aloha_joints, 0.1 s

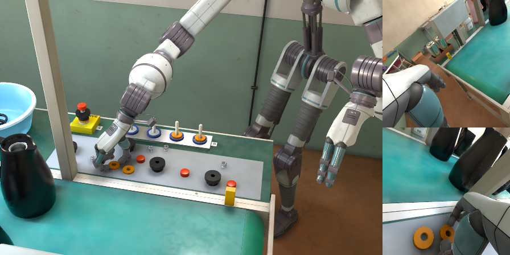R joints 59 19 -50 74 16 -65 47, 847 -72 1, -1 1 -100, 100 -7 -1, 18, tips 24 31 133, 26 84 135, 8 54 88. L joints 14 39 27 128 34 -96 21, 517 522 250, 0 0 -100, -94 -34 0, 119, tips 21 14 152, 30 -130 154, 6 -130 154. Torso joints 513. Base. Camera 1369 933 992, -53 -61 -59, -77 64 3
[0.237, 0.681, 0.467, 2.231, 0.602, -1.678, 0.370, 1.00, 0.021, 0.014, 0.152, 0.030, -0.130, 0.154, 0.006, -0.130, 0.154, 1.035, 0.325, -0.872, 1.291, 0.273, -1.130, 0.822, 0.15, 0.024, 0.031, 0.133, 0.026, 0.084, 0.135, 0.008, 0.054, 0.088, 0.513, 0.000, 0.000, 0.000]

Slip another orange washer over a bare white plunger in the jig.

[0.236, 0.681, 0.468, 2.233, 0.602, -1.679, 0.371, 1.00, 0.021, 0.013, 0.152, 0.030, -0.130, 0.154, 0.006, -0.130, 0.154, 1.026, 0.352, -0.860, 1.370, 0.280, -1.182, 0.827, 0.11, 0.024, 0.033, 0.132, 0.027, 0.080, 0.134, 0.008, 0.054, 0.086, 0.513, 0.000, 0.000, 0.000]
